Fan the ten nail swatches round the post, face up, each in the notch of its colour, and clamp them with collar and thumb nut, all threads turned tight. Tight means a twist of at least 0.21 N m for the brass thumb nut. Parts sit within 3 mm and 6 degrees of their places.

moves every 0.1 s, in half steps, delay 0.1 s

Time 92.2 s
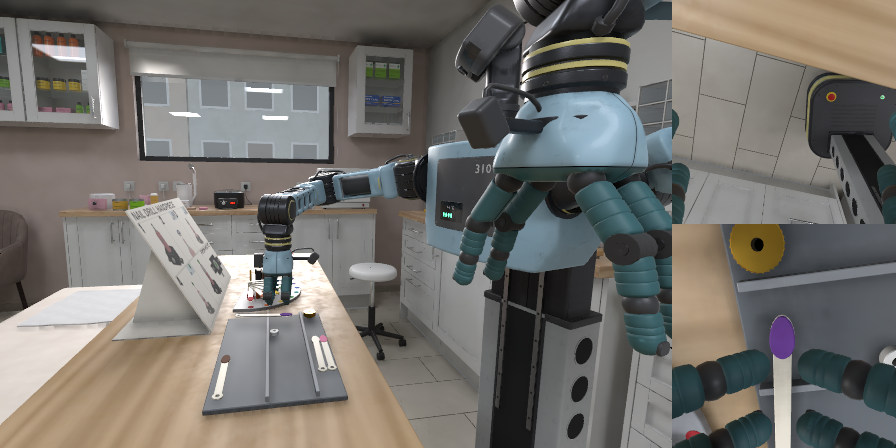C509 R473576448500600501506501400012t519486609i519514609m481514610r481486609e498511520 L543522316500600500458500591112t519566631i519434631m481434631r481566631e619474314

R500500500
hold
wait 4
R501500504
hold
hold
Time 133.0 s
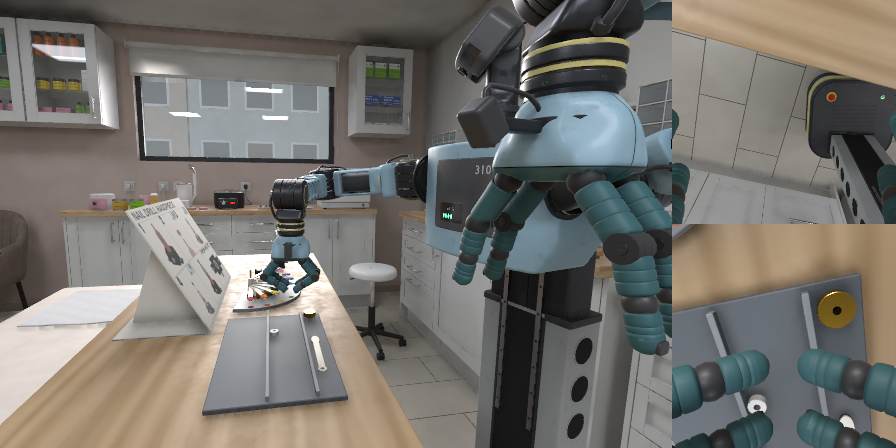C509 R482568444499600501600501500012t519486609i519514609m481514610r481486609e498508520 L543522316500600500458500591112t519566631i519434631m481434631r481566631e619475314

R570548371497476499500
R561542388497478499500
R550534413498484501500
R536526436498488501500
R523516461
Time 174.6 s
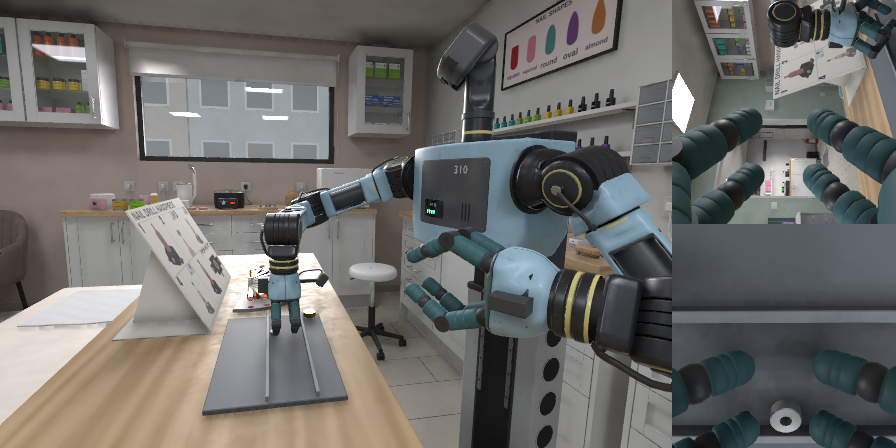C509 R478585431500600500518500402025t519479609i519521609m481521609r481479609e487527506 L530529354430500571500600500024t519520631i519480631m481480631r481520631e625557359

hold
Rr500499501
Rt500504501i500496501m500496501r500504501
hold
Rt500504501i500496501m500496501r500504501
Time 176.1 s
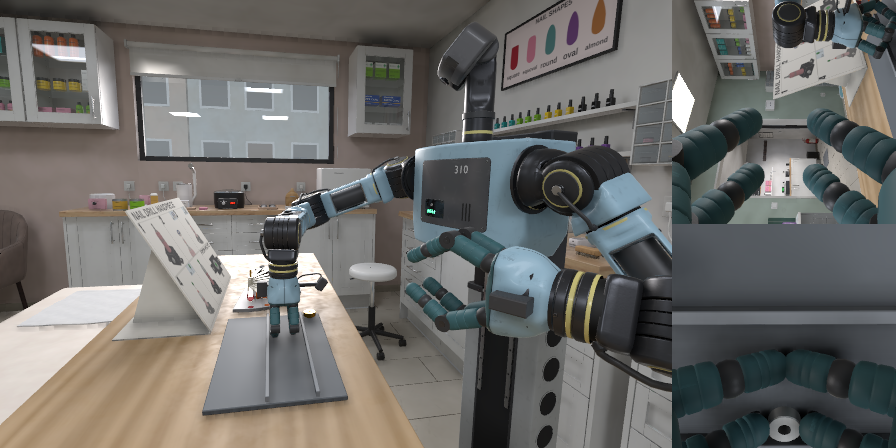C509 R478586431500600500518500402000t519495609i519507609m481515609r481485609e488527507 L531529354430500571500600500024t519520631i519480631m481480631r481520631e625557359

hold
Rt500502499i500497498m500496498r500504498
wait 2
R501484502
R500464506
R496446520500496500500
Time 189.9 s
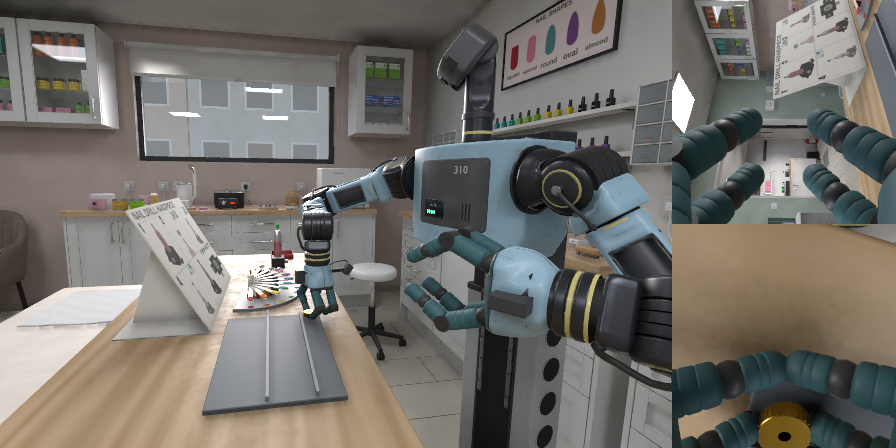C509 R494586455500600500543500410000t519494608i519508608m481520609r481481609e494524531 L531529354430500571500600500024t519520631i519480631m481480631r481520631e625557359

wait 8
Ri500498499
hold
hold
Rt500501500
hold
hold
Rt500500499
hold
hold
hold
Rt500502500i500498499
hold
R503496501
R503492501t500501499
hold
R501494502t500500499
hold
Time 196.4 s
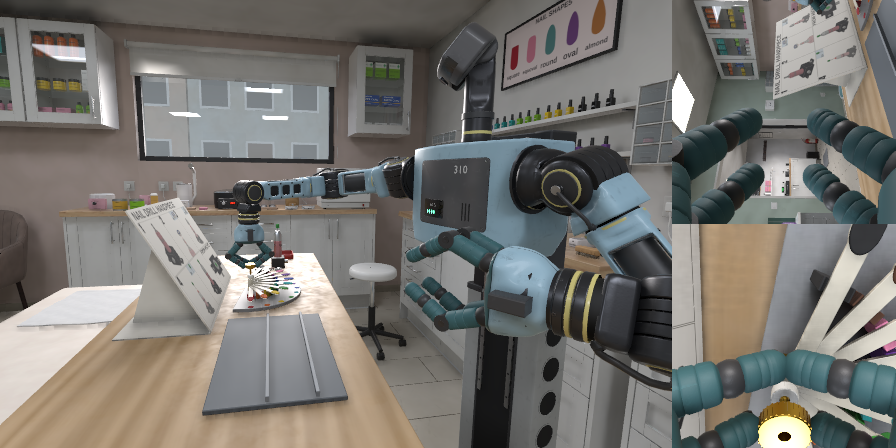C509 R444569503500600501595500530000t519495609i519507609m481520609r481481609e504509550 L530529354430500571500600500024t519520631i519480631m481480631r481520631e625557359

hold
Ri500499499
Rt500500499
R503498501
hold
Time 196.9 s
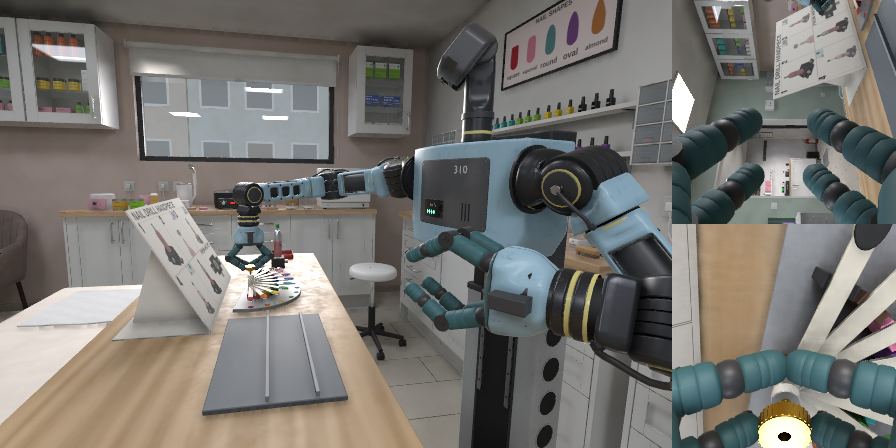C509 R444570502500600500595500530000t519494609i519508609m481520609r481481609e504510550 L530529354430500571500600500024t519520631i519480631m481480631r481520631e625557359

hold
Rt500501500
hold
Rt500502500i500498499
Rt500502499
hold
R502500499
R502506499
R503510501t500500499i500499499
R503510501t500493501i500505501m500501500r500500499
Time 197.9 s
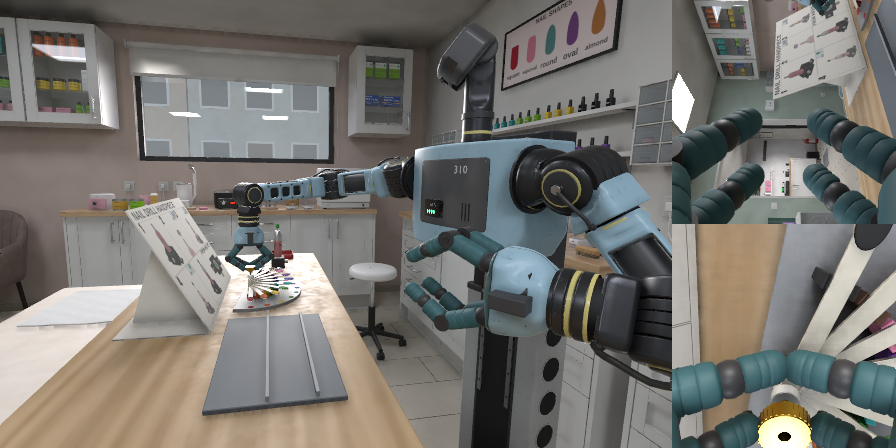C509 R444571502500600500595500530000t519495609i519508609m481520609r481481609e504510550 L530529354430500571500600500024t519520631i519480631m481480631r481520631e625557359

Rt500488501i500514501m500504501r500496500
Rt500484501i500517501m500505501r500494501
Rt500486500m500505501r500494501
Rr500497501
Rt500496500m500501500r500499500
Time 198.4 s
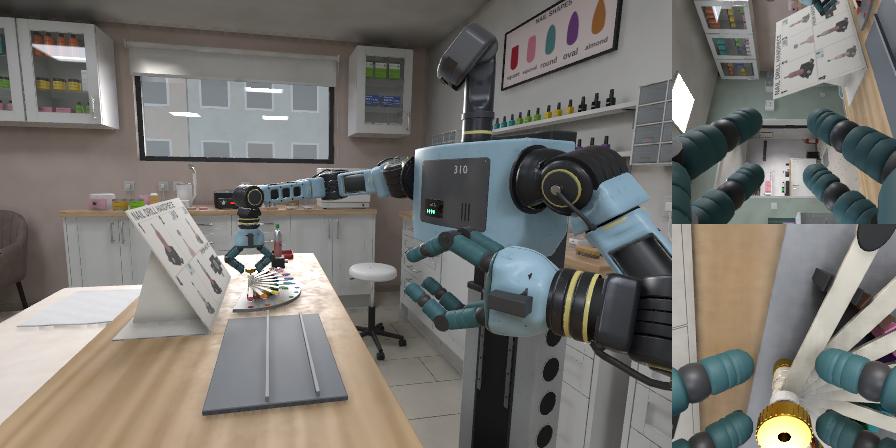C509 R444572502500600500595500530030t519477610i519523610m481525610r481475610e504510550 L530529354430500571500600500024t519520631i519480631m481480631r481520631e625557359

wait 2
R504500494500496500500
R506500487500492500500
R507500483500488500500
R509500482500486500500t500504499i500496499m500496499r500504499
R509500482500486500500
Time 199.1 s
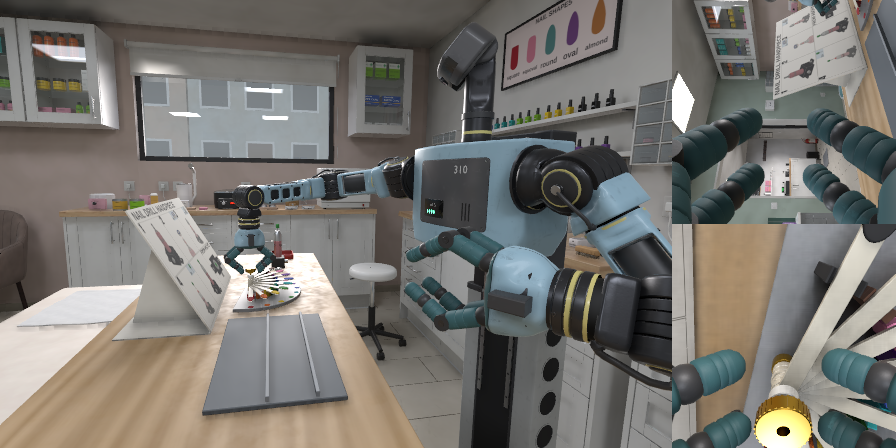C509 R444572501500600500594500534034t519475610i519525610m481525610r481475610e503510549 L530529354430500571500600500024t519520631i519480631m481480631r481520631e625557359

R509500482500486500500t500505499i500496499m500495499r500504499
R506500487t500505500i500495500m500495500r500505500
Rt500505500i500495500m500495500r500505500
Rt500505500i500495500m500495500r500505500
Rt500505500i500495500m500495500r500505500
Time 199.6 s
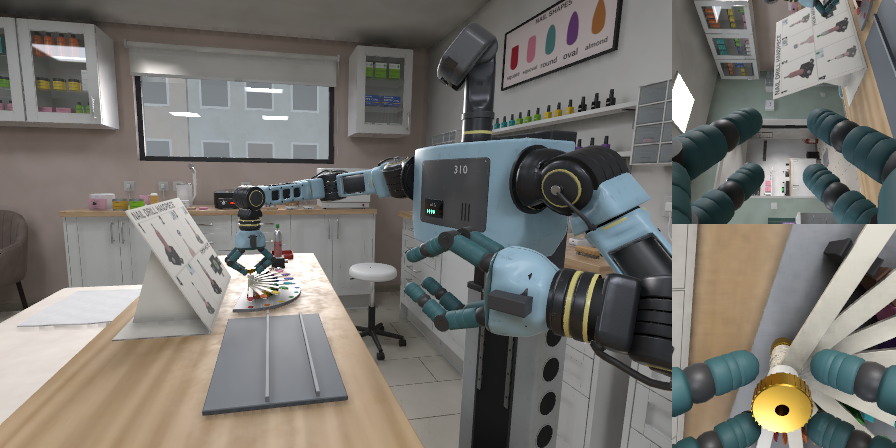C509 R445572498500600501591500541021t519482609i519519609m481519609r481481609e502511549 L530529354430500571500600500024t519520631i519480631m481480631r481520631e625557359

Rt500505500i500495500m500495500r500505500
Rt500505500i500495500m500495500r500505500
Rt500505500i500495500m500495500r500505500
R502498499498520501500t500505500i500495500m500495500r500505500
R502498499498562501500t500505500i500495500m500495500r500505500
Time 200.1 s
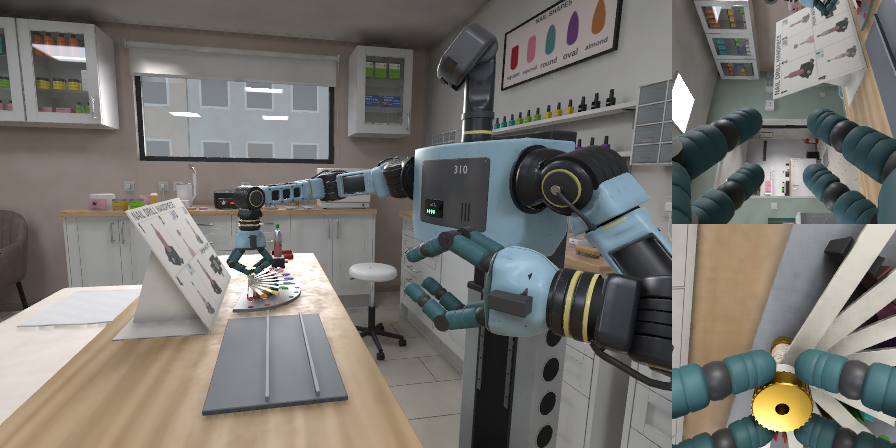C509 R445572498500600500591500541006t519490609i519512609m481512609r481488609e502511549 L530529354430500571500600500024t519520631i519480631m481480631r481520631e625557359

R502500499500604500500t500505500i500495500m500495500r500505500
R503500501500630500500t500499500i500495500m500495500r500505500
R503500501500640500500t500503497i500495496m500496496r500505496
R502500499500644500500t500507493i500490491m500491491r500510491e500498500
R502500499500646500500t500511490i500487486m500486486r500514486
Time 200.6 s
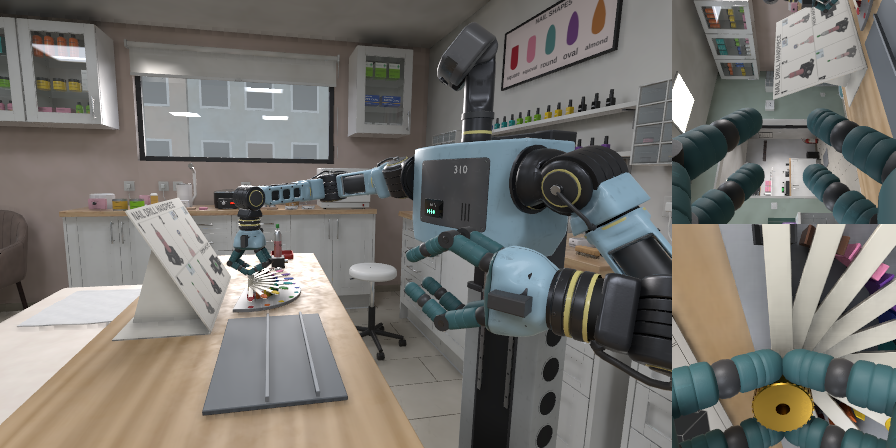C509 R445572498500600500597500478000t519492609i519506609m481507609r481493609e503511549 L530529354430500571500600500024t519520631i519480631m481480631r481520631e625557359

R503498501500646500500t500510492
R503496501500646500500i500487489
R503494501500646500500t500508495i500489492m500488491r500510492
R502494499500646500500
R502496499500648500500i500489491r500511491
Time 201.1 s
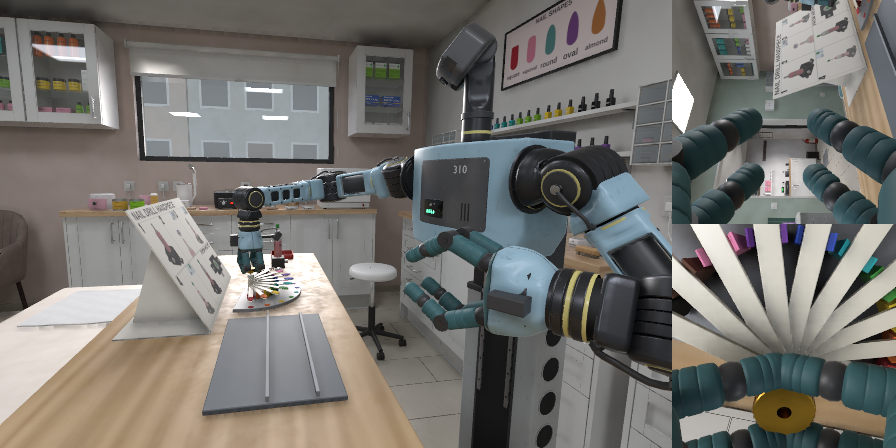C509 R445573498500600500533500406000t519497606i519503606m481504606r481498605e502511548 L530529354430500571500600500024t519520631i519480631m481480631r481520631e625557359

R503496501500648500500t500509493m500487489
R503498501500646500500e497496499
R503498501501646502500
R502498499501646502500t500509493m500488489
R502498499501646502500r500511491
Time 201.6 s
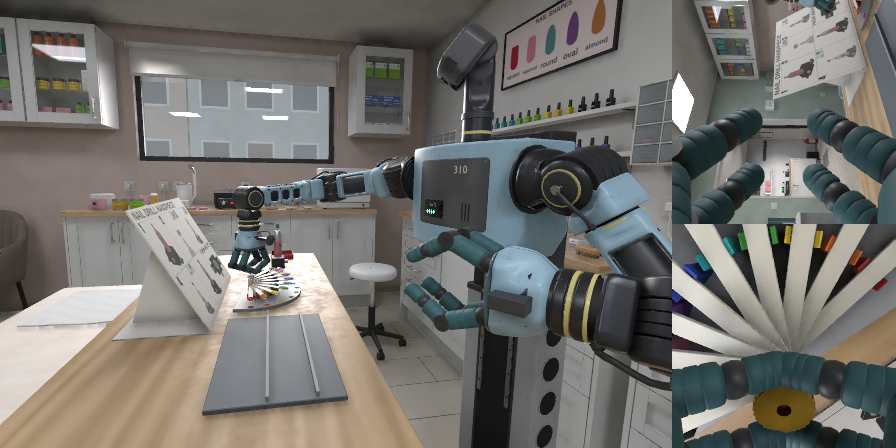C509 R445573498500600500437501422000t519497607i519503607m481503607r481497607e502511548 L530529354430500571500600500024t519520631i519480631m481480631r481520631e625557359

R502498499498646501500t500508494i500489491m500488490
R502498499498646501500
R503498501500648500500t500507494i500490492m500489491r500510492
R503498501500648500500t500506495i500491493m500490492r500509493
R503498501500646500500
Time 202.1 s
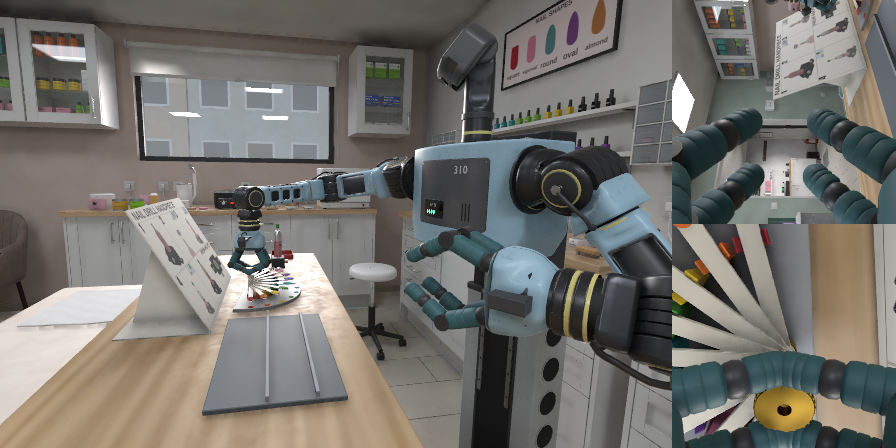C509 R445573498500600500401500512000t519497608i519503607m481503608r481497607e502512548 L530529354430500571500600500024t519520631i519480631m481480631r481520631e625557359

R503498501501646502500m500491492r500508493e500498500
R503500501500646500500m500491493
R503500501500646500500i500492494
R503500501500646500500
R503498501500646500500t500505496i500493494m500492493r500507494
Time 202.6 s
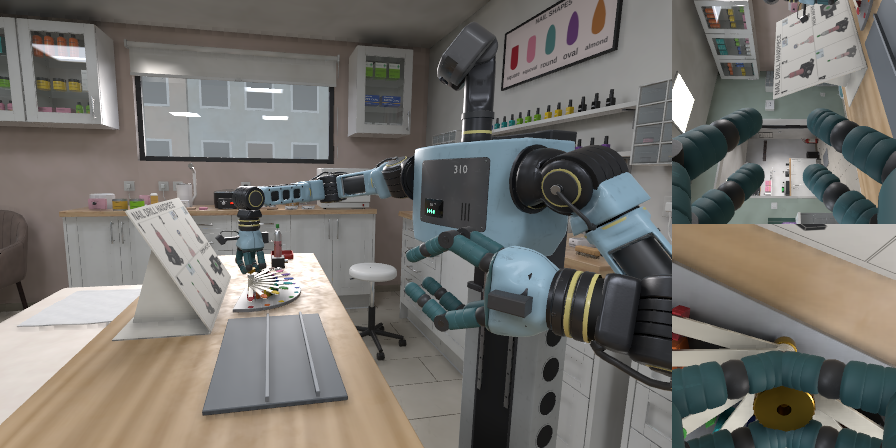C509 R445573498500600500458500591000t519497608i519503607m481503608r481497607e503512548 L530529354430500571500600500024t519520631i519480631m481480631r481520631e625556359

R503498501501646502500t500499499i500500498m500499497r500500498
R503500501501626502500t500491501i500509501m500509500r500491501e497496499
R503498501500584500500t500488501i500513502m500513501r500487502
R502498499500544500500t500488501i500514502m500513502r500486502
Ri500511502r500489502
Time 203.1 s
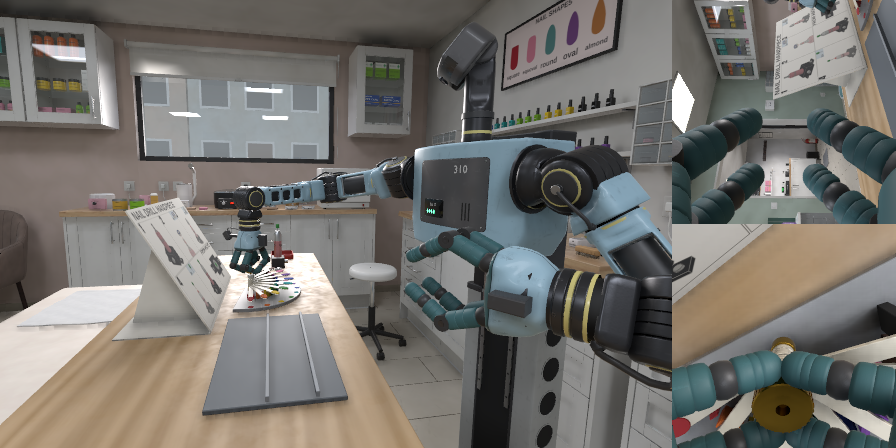C509 R445573498500600500548500588008t519487609i519511608m481512608r481489608e503512549 L530529354430500571500600500024t519520631i519480631m481480631r481520631e625556359

R502500499t500498501i500505501m500503501r500495501
Rt500501500i500500501r500499500
Rt500501500i500498500m500499500r500502500
R503498501500480500500
R503498501500440500500
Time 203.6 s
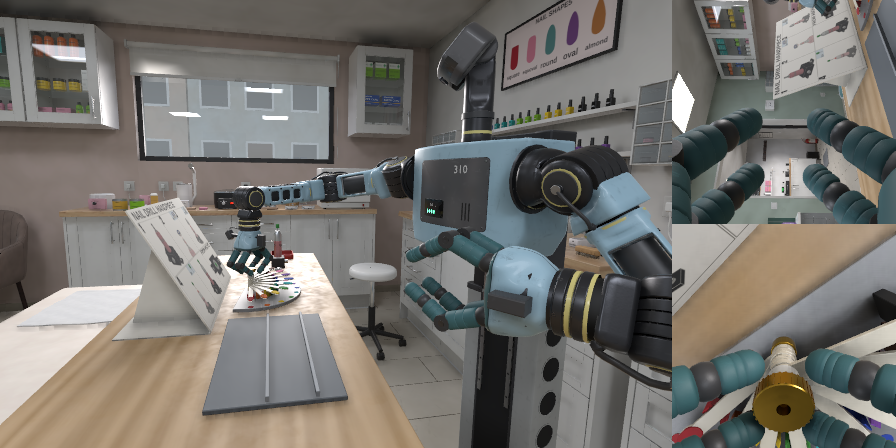C509 R445573498500600500552500586017t519484609i519517610m481517609r481482609e503512548 L530529354430500571500600500024t519520631i519480631m481480631r481520631e625556359

R502498499500400500500
R502500499500374500500
R502500499500364500500
R503500501500362500500
R503498501500360500500
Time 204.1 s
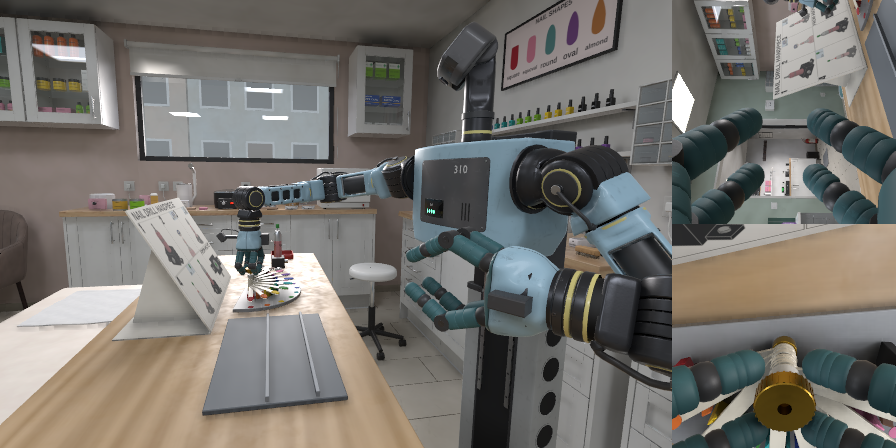C509 R445573498500600500492500600016t519484609i519516609m481516609r481484609e503512548 L530529354430500571500600500024t519520631i519480631m481480631r481520631e625556359

R503498501500360500500
R500498500500360500500
R500498500500360500500e497494499
R502498499500358500500
R503498501500358500500
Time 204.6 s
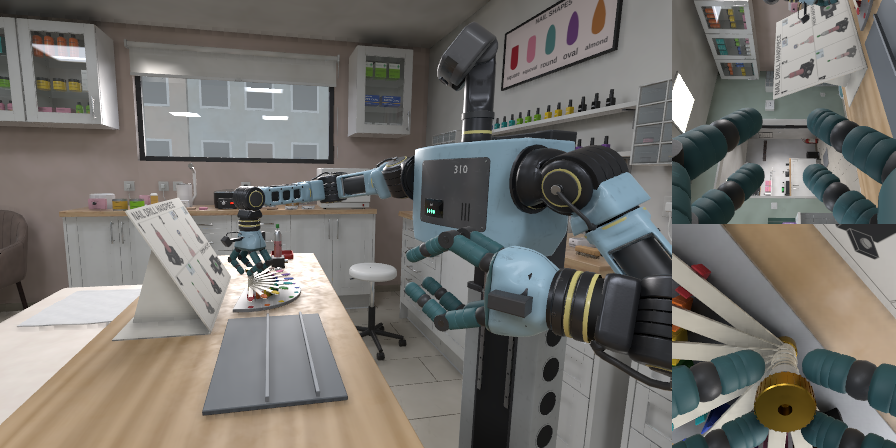C509 R445573498500600500409500541016t519484609i519516609m481516609r481484609e502512548 L530529354430500571500600500024t519520631i519480631m481480631r481520631e625556359

R503498501500358500500
R503500501499360498500
R502500499499360498500
R502500499500360500500
R502498499500360500500
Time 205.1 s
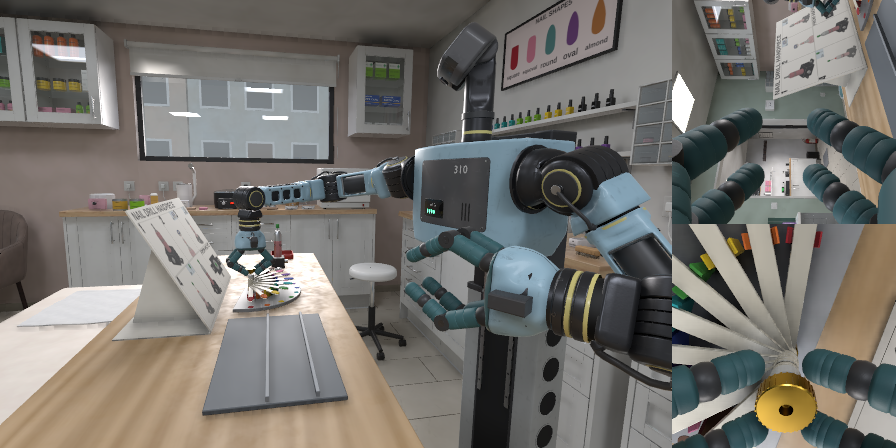C509 R446573498500600500411500455016t519484609i519516609m481516609r481484609e503512548 L530529354430500571500600500024t519520631i519480631m481480631r481520631e625557359

R503498501500360500500
R501498502500358500500e497494499
R500498500500358500500
R500498500500358500500
R502498499500360500500
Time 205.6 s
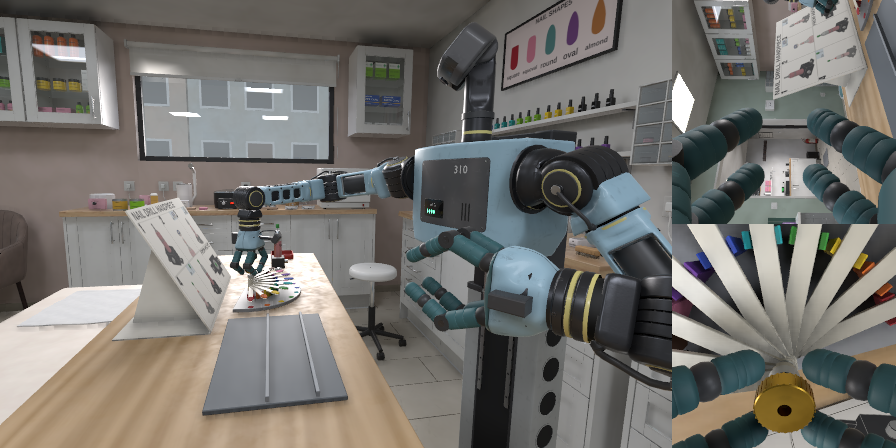C509 R445573498500600500487500401016t519484609i519516609m481516609r481484609e503511549 L530529354430500571500600500024t519520631i519480631m481480631r481520631e625557359

R503500501500360500500
R503500501500360500500
R503498501500360500500
R502498499500360500500
R502498499500358500500
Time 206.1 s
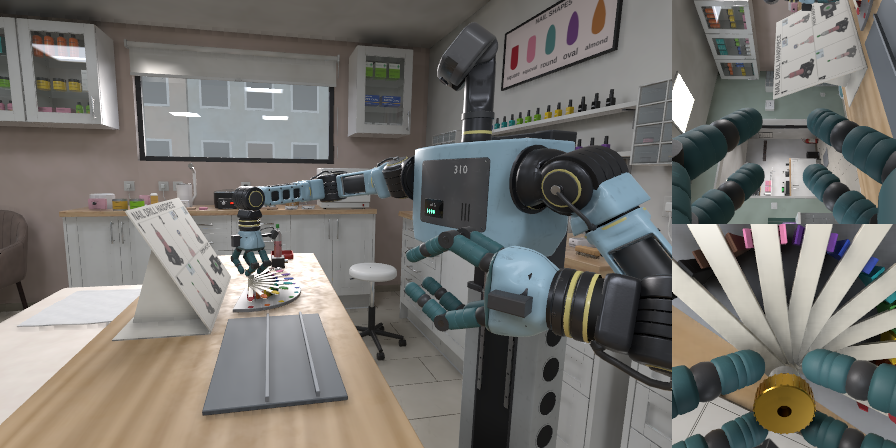C509 R445573498500600500575500434016t519484609i519516609m481516609r481484609e503511548 L530529354430500571500600500024t519520631i519480631m481480631r481520631e625557359

R502500499500358500500e497494499
R503500501501358502500t500505500i500495500m500495500r500505500
R503498501499360503500
R503498501500380500500t500505500i500495500m500495500r500505500
R502498499500420500500t500505500i500495500m500495500r500505500
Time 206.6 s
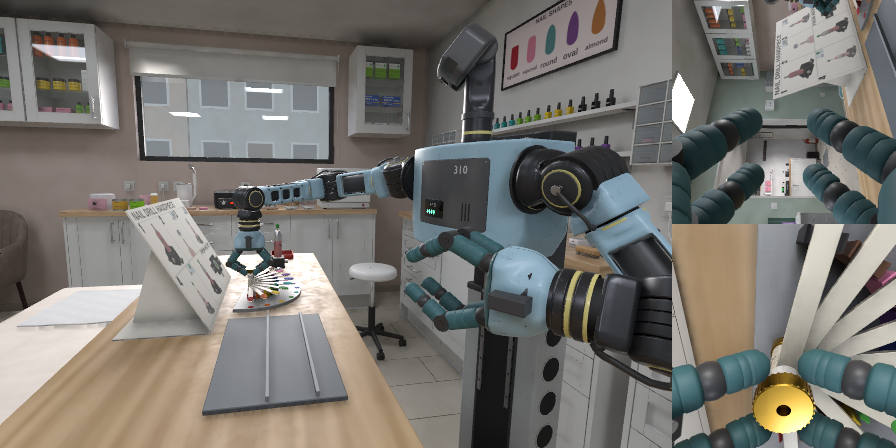C509 R445573498500600500594500534008t519488609i519513609m481513609r481488609e502511549 L530529354430500571500600500024t519520631i519480631m481480631r481520631e625557359

Rt500505500i500495500m500495500r500505500
Rt500505500i500495500m500495500r500505500
Rt500505500i500495500m500495500r500505500
Rt500503498i500495497m500495497r500505497
Rt500506495i500490492m500491493r500509493
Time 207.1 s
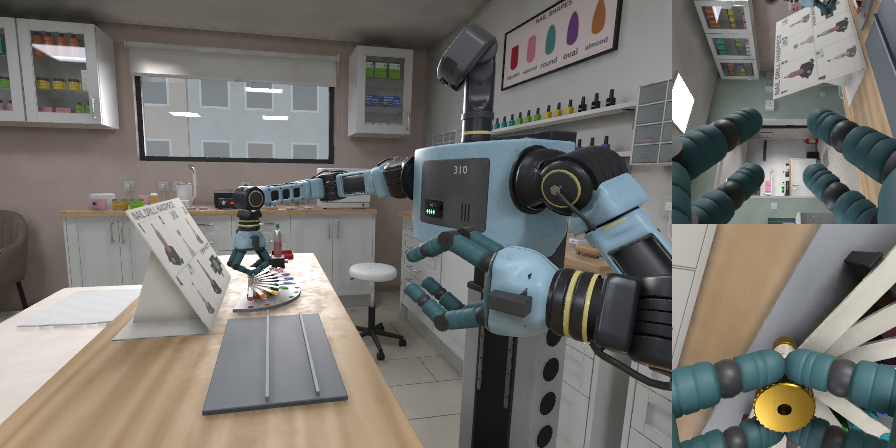C509 R445573498500600500582500557000t519494610i519508610m481507610r481493610e502511548 L530529354430500571500600500024t519520631i519480631m481480631r481520631e625557359

R503500501500520500500t500509492i500487488m500487489r500513489
R503498501500564500500t500508494i500487490m500488490r500512490
R503496501500606500500t500506496m500490492r500511491
R503496501500634500500m500491493r500510492
R503496501500646500500i500490491m500490492r500511491
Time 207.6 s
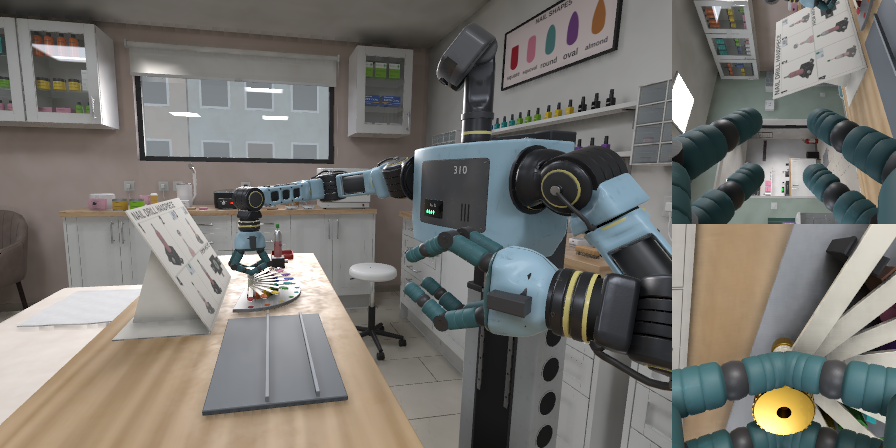C509 R445573498500600500594500533000t519497607i519503607m481503607r481497607e502511548 L530529354430500571500600500024t519520631i519480631m481480631r481520631e625557359

R502496499500650500500
R502496499500652500500m500490492e497494499
R502496499500652500500i500490491r500510491
R503496501500652500500i500490492
R503498501500650500500
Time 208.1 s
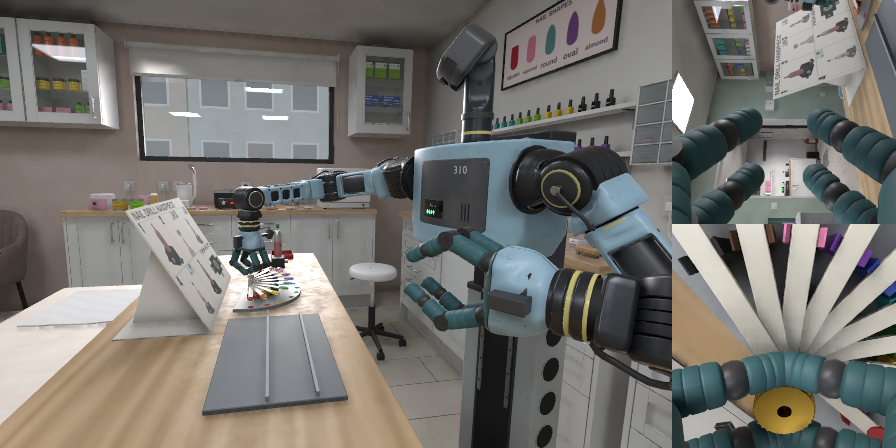C509 R445573498500600500577500436000t519497607i519503608m481503607r481497608e502511549 L530529354430500571500600500024t519520631i519480631m481480631r481520631e625557359

R503498501500650500500
R503498501500650500500i500491492m500491493r500509492
R502498499500652500500
R502498499500652500500
R502498499500652500500
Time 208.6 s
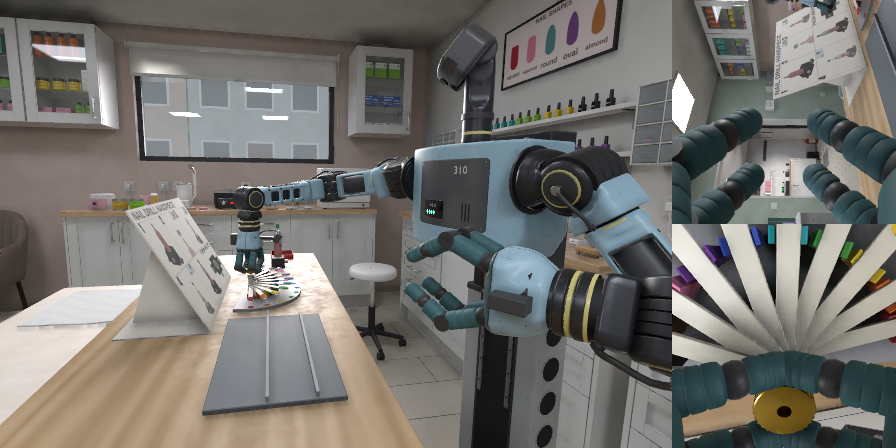C509 R445573498500600500474500404000t519497607i519503608m481503607r481497608e502512548 L530529354430500571500600500024t519520631i519480631m481480631r481520631e625557359

R503498501500652500500
R503498501500650500500
R503498501500650500500e500498500
R503498501500652500500
R503498501501652502500
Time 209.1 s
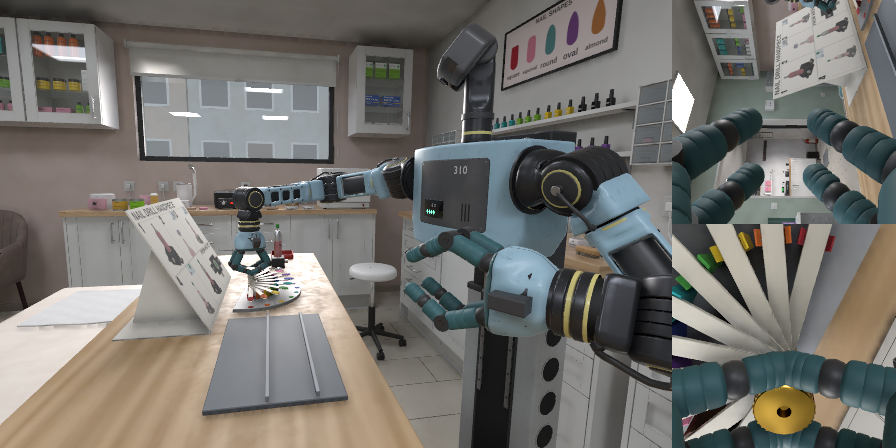C509 R445573498501600500403501474000t519497607i519503608m481503607r481497608e502512548 L530529354430500571500600500024t519520631i519480631m481480631r481520631e625557359

R503498501501652502500
R502498499501650502500
R502498499500650500500
R503498501500652500500e500498500
R503498501500652500500
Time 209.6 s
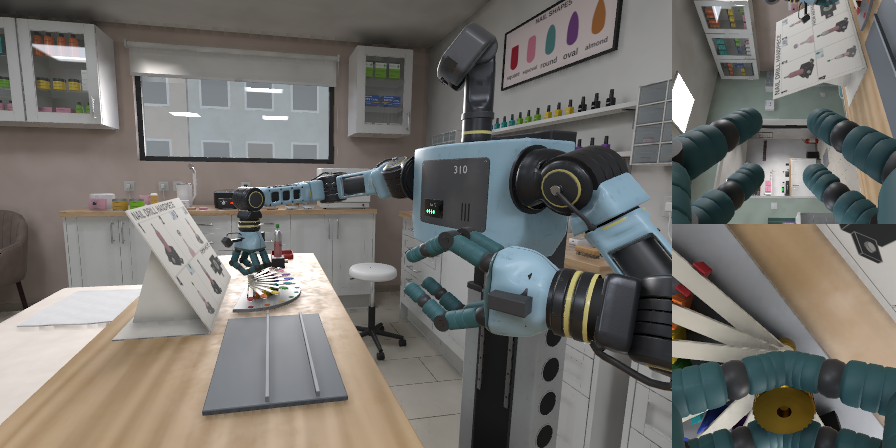C509 R445573498500600500423500563000t519497607i519503608m481503607r481497608e503512548 L530529354430500571500600500024t519520631i519480631m481480631r481520631e625557359

R503498501501652502500
R503498501501652502500t500504497i500492493m500493494r500508493
R503498501500650500500t500498499i500500497m500500498r500500497
R503498501500630500500t500490501i500509500m500509501r500491500
R502498499500586500500t500488502i500513501m500513502r500487501
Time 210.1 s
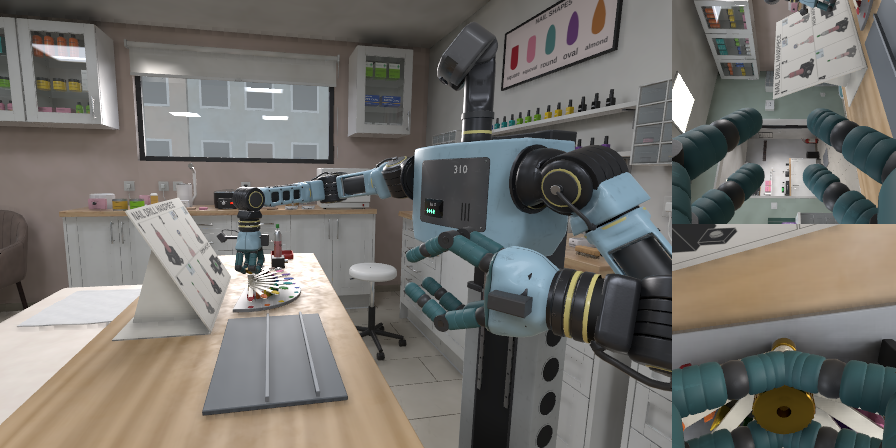C509 R445573498500600500516500599000t519497607i519503608m481503607r481497608e503513548 L530529354430500571500600500024t519520631i519480631m481480631r481520631e625556359

Rt500488502i500513502m500513502r500487502
R502498499t500493501i500511501r500490501
Rt500498500i500504500m500503500r500496500
Ri500500501r500500499
Rt500501500i500498500m500499500r500502500
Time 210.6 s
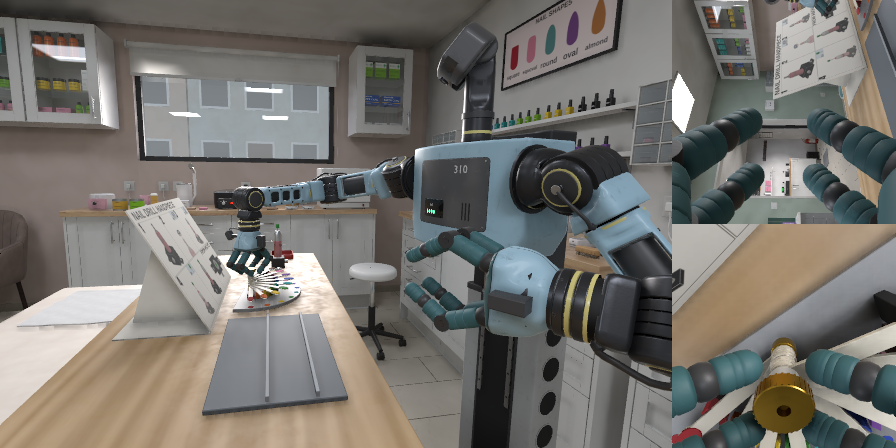C509 R445573498500600500551500586019t519483609i519518609m481517609r481482609e503513548 L530529354430500571500600500024t519520631i519480631m481480631r481520631e625556359

R503498501500480500500
R502500499500436500500
R502500499500394500500e501492502
R502498499500366500500
R503498501500354500500
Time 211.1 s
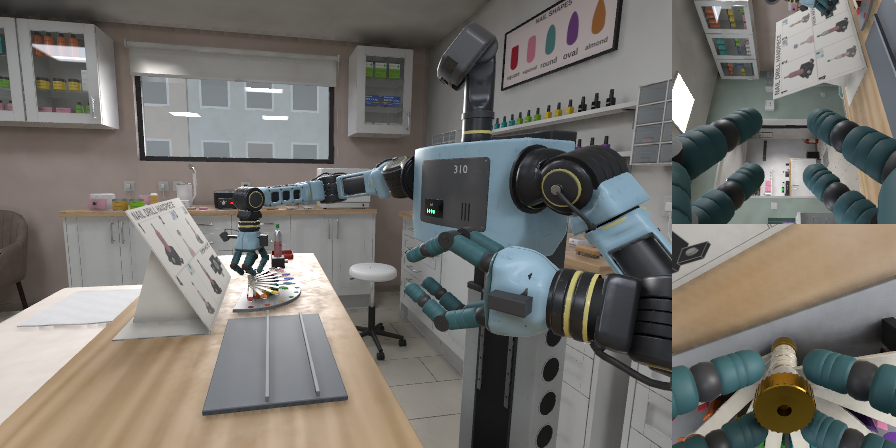C509 R445573498500600500517500598017t519484609i519516609m481516609r481484609e503513548 L530529354430500571500600500024t519520631i519480631m481480631r481520631e625556359

R503498501500352500500
R503498501498350501500
R501498502498350501500
R501498502500350500500
R502500499500350500500
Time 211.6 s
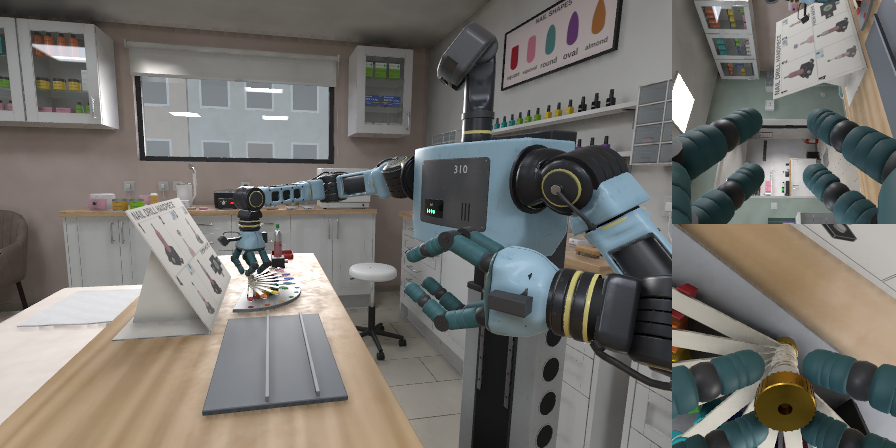C509 R445573498500600500425500566017t519484609i519516609m481516609r481484609e503512549 L530529354430500571500600500024t519520631i519480631m481480631r481520631e625556359

R502500499500348500500
R502498499500348500500
R503498501500348500500e497494499
R503498501500350500500
R503498501500350500500
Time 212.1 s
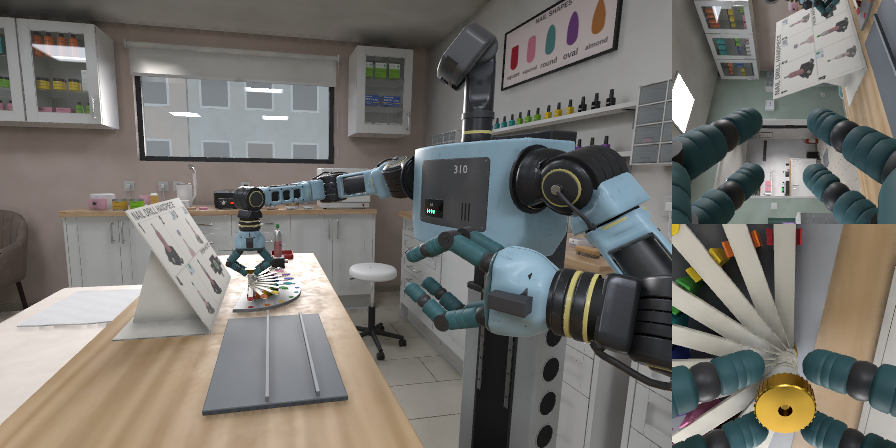C509 R445573498500600500406500467017t519484609i519516609m481516609r481484609e503512549 L530529354430500571500600500024t519520631i519480631m481480631r481520631e625556359

R502498499500350500500
R502498499500350500500
R502498499500350500500
R502498499500348500500
R503498501500348500500
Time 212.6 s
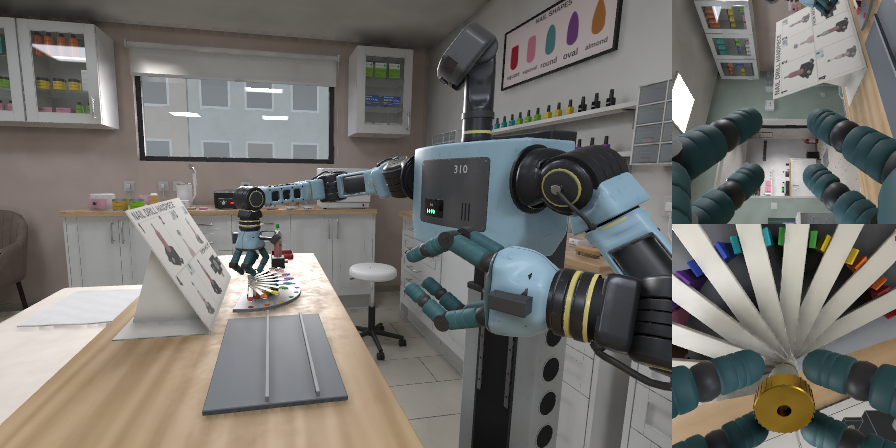C509 R445573498500600500480500402017t519484609i519516609m481516609r481484609e503512549 L530529354430500571500600500024t519520631i519480631m481480631r481520631e625556359

R501498502500348500500e497494499
R501498502500350500500
R500498500501350502500
R502498499501350502500
R502500499501350502500
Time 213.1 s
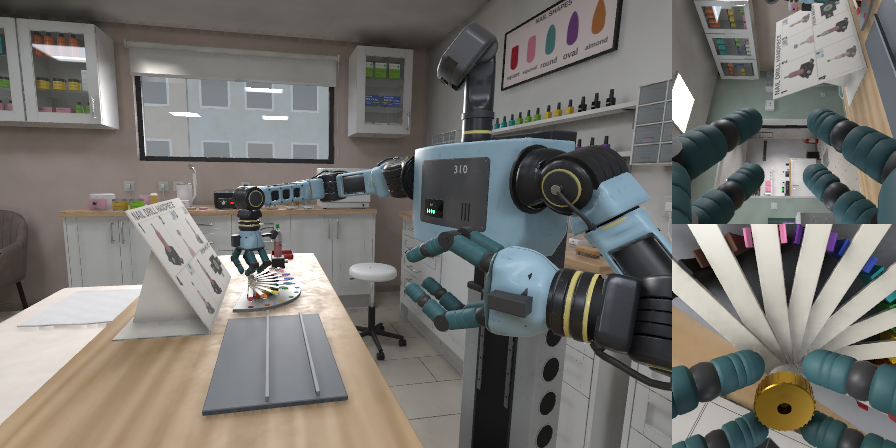C509 R445573498500600500575500434017t519484609i519516609m481516609r481484609e502511549 L530529354430500571500600500024t519520631i519480631m481480631r481520631e625556359

R503500501500348500500
R503500501500348500500t500505500i500495500m500495500r500505500
R503498501500348500500
R502498499500370500500t500505500i500495500m500495500r500505500
R502498499500414500500t500505500i500495500m500495500r500505500
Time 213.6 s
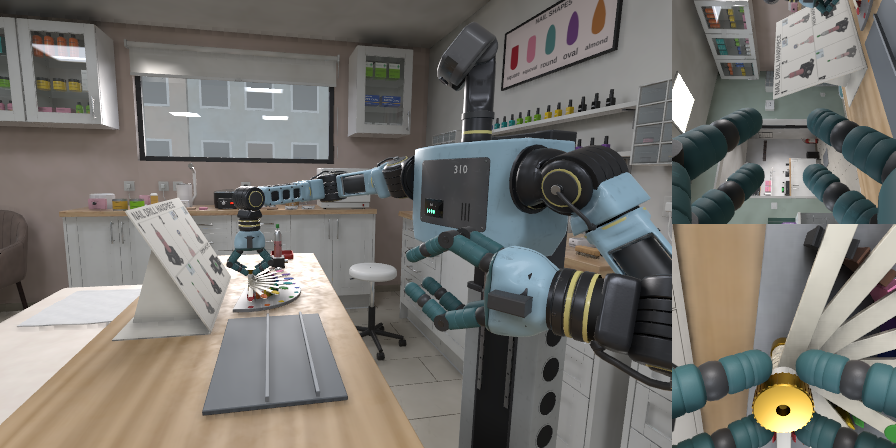C509 R445573498500600500595500532009t519488609i519513609m481512609r481488609e503511549 L530529354430500571500600500024t519520631i519480631m481480631r481520631e625556359

Rt500505500i500495500m500495500r500505500
Rt500505500i500495500m500495500r500505500
Rt500505500i500495500m500495500r500505500
Rt500502498i500497498m500497498r500503498
Rt500506495i500490493m500490493r500510493
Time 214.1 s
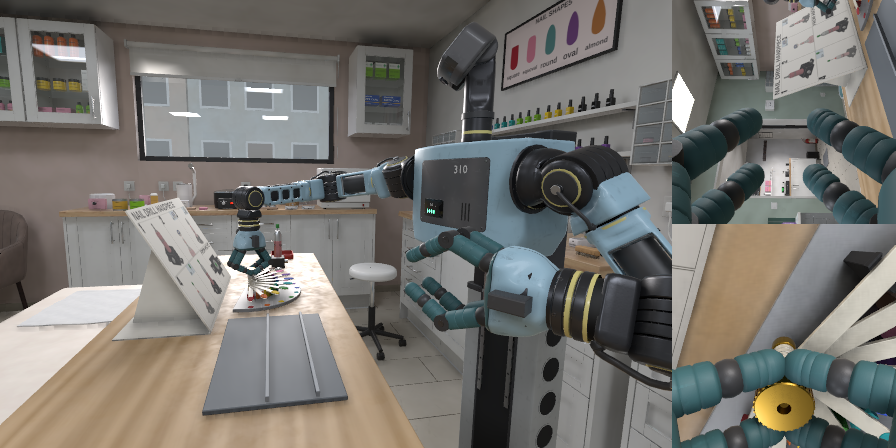C509 R445573498501600500582500557000t519494610i519507610m481507610r481493610e502511548 L530529354430500571500600500024t519520631i519480631m481480631r481520631e625556359

R503498501501522502500t500510491i500485486m500485486r500515486
R503498501501564502500t500511491i500484486m500484486r500516486e501494502
R503496501501606502500t500508494
R503496501500634500500t500507495i500488490m500489491r500512490
R502496499500646500500m500488490r500513489
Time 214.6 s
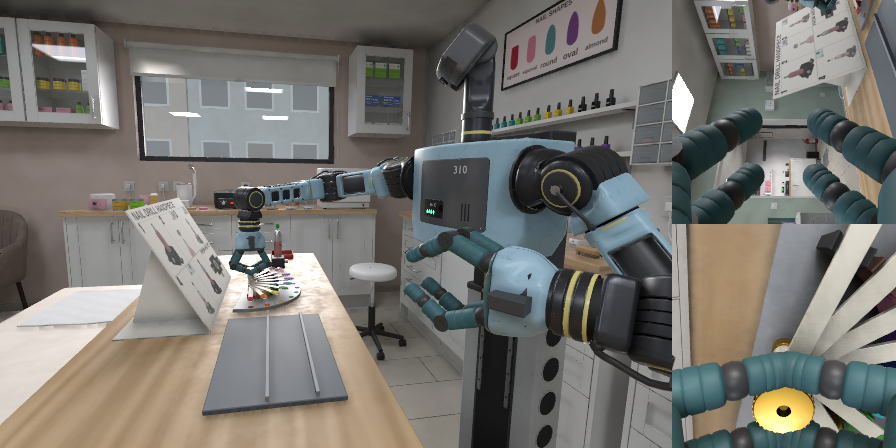C509 R445573498500600500597500523000t519497606i519503607m481502607r481497607e503511549 L530529354430500571500600500024t519520631i519480631m481480631r481520631e625557359

R502496499500650500500m500489491r500512490
R502496499500650500500t500506496i500490492m500490492r500510491
R503498501500650500500i500491492m500491493r500510492
R503498501500652500500e500498500
R503498501500652500500t500505497i500492493m500492494r500509493
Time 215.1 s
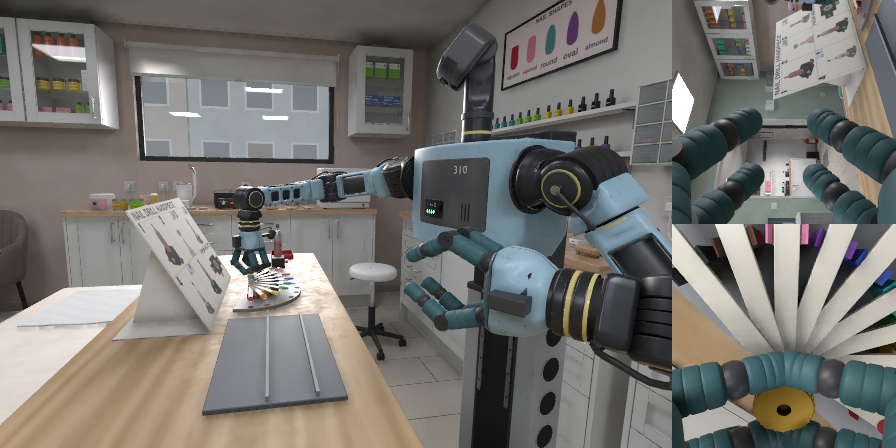C509 R445573498500600500570500429000t519497607i519503608m481503607r481497608e502512548 L530529354430500571500600500024t519520631i519480631m481480631r481520631e625557359

R503498501500652500500
R503498501500652500500i500493494m500493495r500508494
R503498501500652500500
R502498499500650500500t500503498i500494495m500494496r500506495
R502498499500650500500
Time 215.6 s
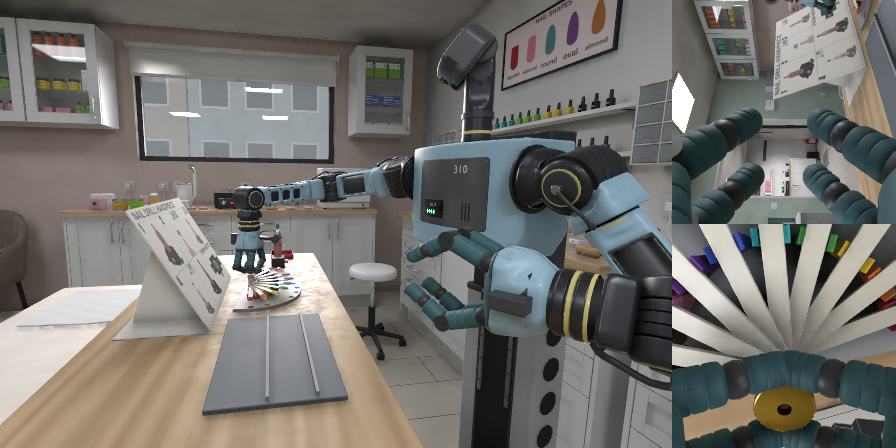C509 R445573498500600500473500404000t519498607i519503608m481503608r481497608e502512548 L530529354430500571500600500024t519520631i519480631m481480631r481520631e625556359

R502498499501650502500e497496499
R502498499501652502500
R503498501500652500500
R503498501498652501500
R503498501498652501500
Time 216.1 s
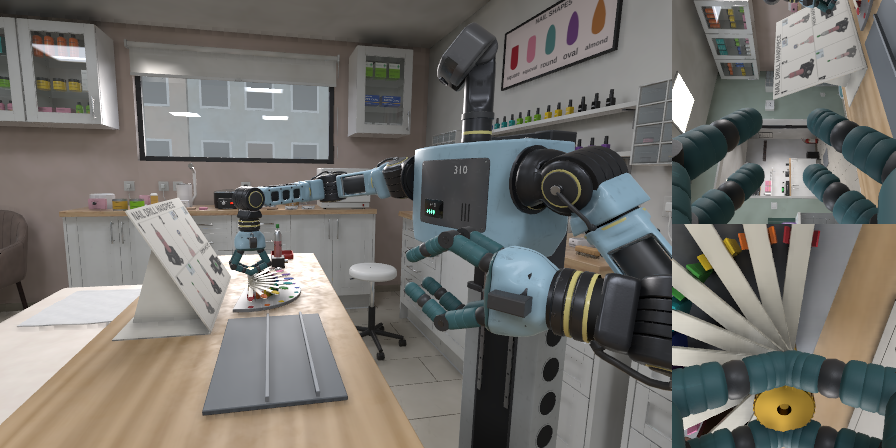C509 R445573498500600500403500475000t519497608i519503608m481503608r481497608e502512548 L530529354430500571500600500024t519520631i519480631m481480631r481520631e625557359

R503498501501650502500
R503498501500650500500
R502498499500650500500
R502498499500652500500e500498500
R503498501500652500500
